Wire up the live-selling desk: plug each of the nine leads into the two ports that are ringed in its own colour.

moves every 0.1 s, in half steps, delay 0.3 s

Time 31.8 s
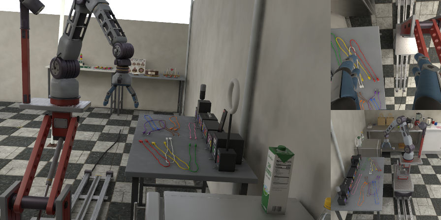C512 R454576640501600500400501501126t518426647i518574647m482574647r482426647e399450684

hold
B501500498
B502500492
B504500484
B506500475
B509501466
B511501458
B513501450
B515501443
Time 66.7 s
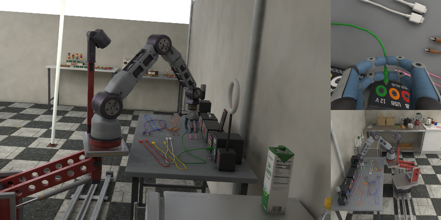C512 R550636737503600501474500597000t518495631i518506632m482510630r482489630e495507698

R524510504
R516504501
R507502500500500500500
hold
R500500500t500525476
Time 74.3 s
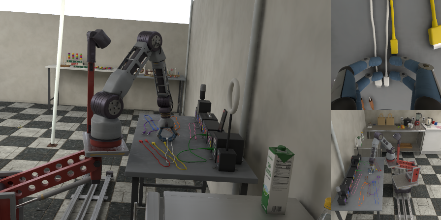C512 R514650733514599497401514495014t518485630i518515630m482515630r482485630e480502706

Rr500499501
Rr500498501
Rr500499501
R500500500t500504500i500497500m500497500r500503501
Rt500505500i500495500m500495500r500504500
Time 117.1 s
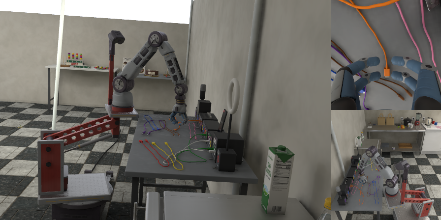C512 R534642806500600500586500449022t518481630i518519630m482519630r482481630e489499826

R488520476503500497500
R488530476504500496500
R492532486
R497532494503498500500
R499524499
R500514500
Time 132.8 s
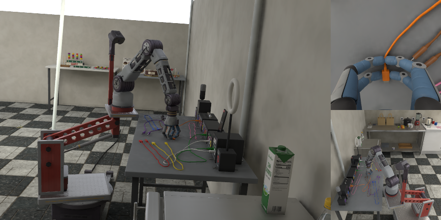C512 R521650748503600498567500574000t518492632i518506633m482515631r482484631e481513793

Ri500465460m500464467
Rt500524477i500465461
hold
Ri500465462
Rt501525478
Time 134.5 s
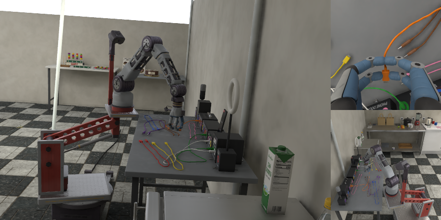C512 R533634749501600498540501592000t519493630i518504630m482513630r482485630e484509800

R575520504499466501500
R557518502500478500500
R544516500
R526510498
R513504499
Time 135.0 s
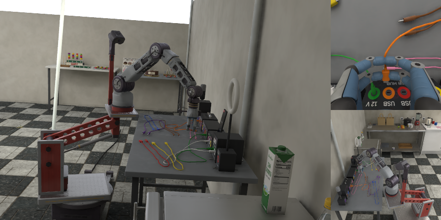C512 R555637750499600497501503600000t519493630i518504630m482513630r482485630e496520800

R503500500499500499500
hold
hold
hold
R507500502
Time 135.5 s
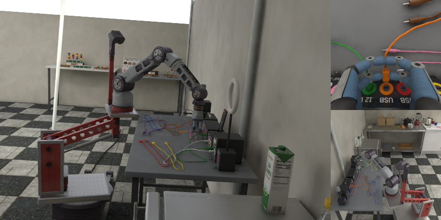C512 R560638750499600496498504600000t519493630i518504630m482513630r482485630e498523800

R516500502503500500500
R520500501
R516500499
R514500500t499525478m500464466
R511502500
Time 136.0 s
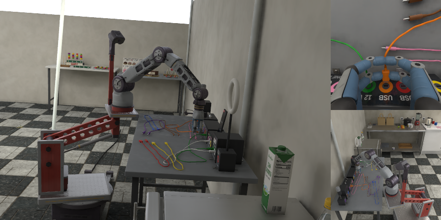C512 R562638750499600498498502600000t519493630i518504630m482513630r482485630e500524799

R514502500
R517500500i500465461
R521500499
R524500499
hold
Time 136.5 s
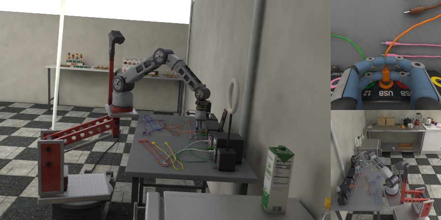C512 R565638751499600498498502600000t518493630i518504630m482513630r482485630e501526799

R514500500
hold
hold
R506500500
R500500500
R497500500
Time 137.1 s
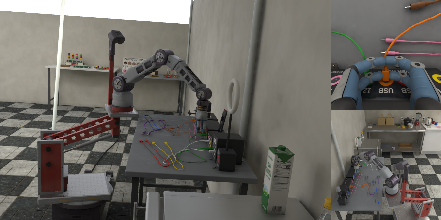C512 R567639751499600498498502600000t518493630i518504630m482514630r482486630e502527799

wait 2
R501500501t501524479i500465462m500464466r500536466
Rt501517485i500473474m500471476r500530476
R503500500t500502495i500495492m500488492r500513492
Rt500490500i500513499m500503500r500498499
Rt500488501i500516500m500506501r500495500
Rt500489502i500516502m500507501
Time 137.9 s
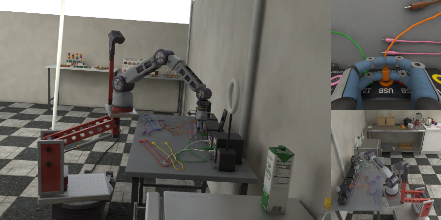C512 R567639751499600498498502600000t519493630i518504631m482513630r482486630e502527799

Rt500495501i500508502m500506501r500495501
R499498501i500502500m500502500r500498500
R493486501t500501500i500499500m500499500
R484472501500502500500
R470462501500510500500r500501500
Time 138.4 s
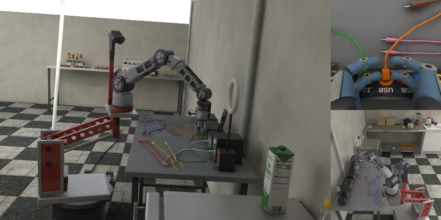C512 R567639751499600498498502600023t518480631i518520631m482520631r482481630e502527800

R455464504500522500500
R433474514500538500500
R412486523501550499500
R394496531501560499500
R387500532500564497500
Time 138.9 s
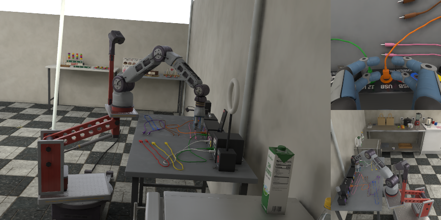C512 R560631751499600498508502600022t518481631i518519631m482519631r482481630e495518802

R386504536499568499500
R384504538500568500500
R384504538500568500500
R383504536500568500500
R383508536500570500500
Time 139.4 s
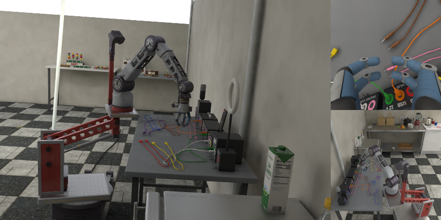C512 R533631759500600498558502581022t518481631i518519631m482519631r482481630e480502806

R384510538499570499500
R384514538499568499500
R386518536500566500500
R397524531500564500500
R411528529499558501500
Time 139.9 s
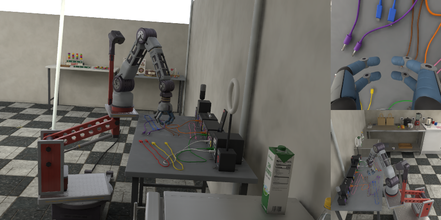C512 R504633768501600497594500534022t518481631i518519631m482519631r482481630e466493811

R433530522499544501500
R454530516500532500500
R479518506500518500500
hold
R500500500
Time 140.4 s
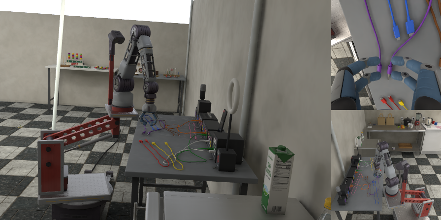C512 R481640775500600497599500486022t518481631i518519631m482519631r482481630e459491809

hold
hold
R498510486500500492500
R495520474502502484500
R495526474502502482500
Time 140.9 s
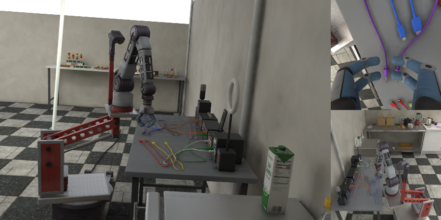C512 R480641775500600497598500481022t518481631i518519631m482519631r482481630e459492808

R499528487500502483500
R497526494499502487500
R497524497499500493500
R499518499
R500512500
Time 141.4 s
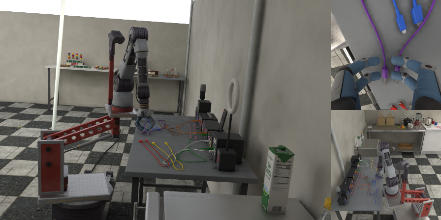C512 R479647771512599497597488479022t518481631i518519631m482519631r482481630e457496800

hold
hold
hold
hold
Rt500504500i500496500m500496500r500504500
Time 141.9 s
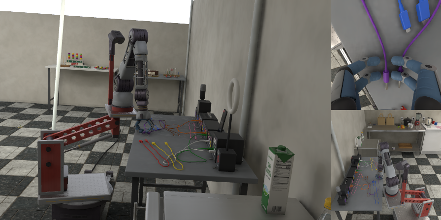C512 R479650771513599497597486480022t518481631i518519631m482518630r482481630e457497798

Ri500495500m500495500
Rt500504500i500495500r500505500
Rt500503500i500495500m500495500r500505500
Rt500503500i500495500m500495500r500505500
Rt500503500i500495500m500495500r500505500
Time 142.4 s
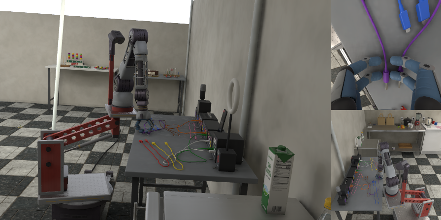C512 R479650771513599497597486480014t518485631i518515631m482514630r482485630e457497797

Rt500503500i500495500m500501500r500499500
Rt500504500i500495500r500499500
Rt500504500i500495500
Rt500504500i500496500
Rt500504500i500495500
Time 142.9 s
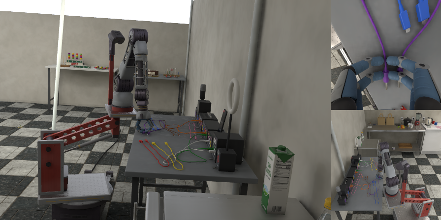C512 R479650771513599497597486480002t518490631i518508631m482513631r482487631e457497798

Rt500505499i500494499
Rt500506499i500496499
Rt500505496i500492495m500494497r500507497
Rt500506495i500491494m500492497r500508496
Ri500489493m500491496r500509496
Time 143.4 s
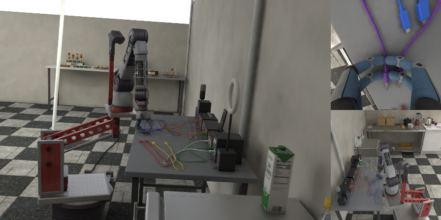C512 R479650771513599497597486480000t518492633i518506633m482513631r482486631e457497798

Ri500491494m500493497r500507497
Ri500490494
Rt500507495i500489493m500492496r500509496
R501498499i500488493m500491496
R503486497t500508494i500488492m500490495r500510495
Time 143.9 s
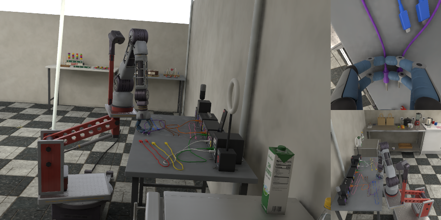C512 R479650771513599497597486480000t518492632i518506632m482512630r482488631e457497798

R506472497t500509494i500487491m500489494r500511494
R510458496500494500500i500486491
R518450502500486500500t500510493i500485490m500488493r500513493
R529448516500478503500m500487493
R543454537500472503500t500511492i500484489m500486492r500514492
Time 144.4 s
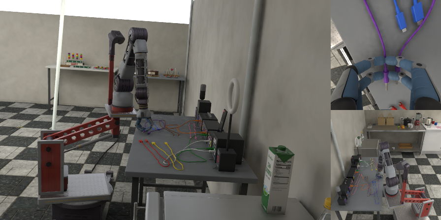C512 R480645770513599497597486481000t518492632i518506632m482512631r482488631e456494802

R558468555500466503500i500483488r500515491
R566482570501462501500i500482488m500485491
R573490577501460504500t500512491i500482487m500484490r500516490
R573492580500462503500i500481486r500517489
R574494584500462503500t500513490i500480486m500483489r500518489
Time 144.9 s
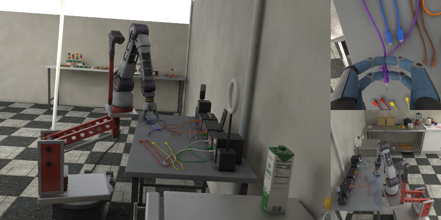C512 R493635783511599501599489510000t518492632i518506632m482512631r482488631e458489815

R571496590501462501500i500479485m500482488r500519488
R568498595501462501500t500514489i500479484
R559498601499462501500i500478484m500480487r500520487
R553498606499462501500t500515489i500478483r500521486
R548498609500462503500t500515488i500477482m500479486
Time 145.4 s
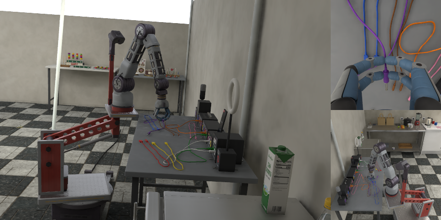C512 R511634805508600503591492541000t518492632i518506632m482512631r482488631e468488826

R541500610501462501500t500516488r500522485
R534500609501462501500t500516487i500476480m500478484r500523484
R527500607499460501500t500517487i500475480m500477484
R525500605499460501500t500517486i500474479m500477483r500524483
R525500603499462501500t500518486m500476483
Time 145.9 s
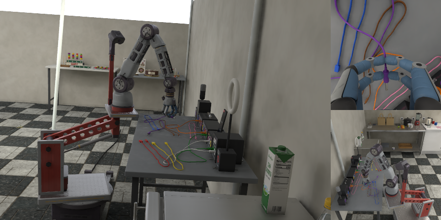C512 R520634830505600504574494567000t518493632i518506632m482512631r482488631e475488840

R527500598499462501500i500473478m500475482r500525482
R530500596499462501500t500518485i500473477m500475481r500526481
R533502593500462500500t500519484i500472476m500474480r500526480
R537502592500462500500r500527479
R541502590499462501500i500471475m500473480
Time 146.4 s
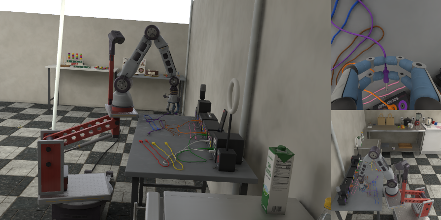C512 R527634858502600502545497589000t518493632i518506632m482512630r482488631e479489854

R548502589499462501500t500520483i500471474m500472479r500528478
R550506585499464501500i500470473m500472478r500529477
R554510575499466501500t500521482i500470472m500471477
R555514561497470500500i500469472r500530476
R555518538500476500500t500522481i500469471m500470476r500530475
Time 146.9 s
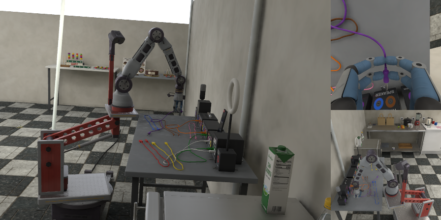C512 R537634878500600501517499599000t518493632i518506632m482512631r482488631e486493866

R550518521500484500500i500468470m500470475r500531475
R544516508501492499500t500522480i500468469m500469474r500531474
R530510505t500523480i500467468m500469473r500532473
R514506500t500523479r500532472
Ri500466467m500468472r500533472
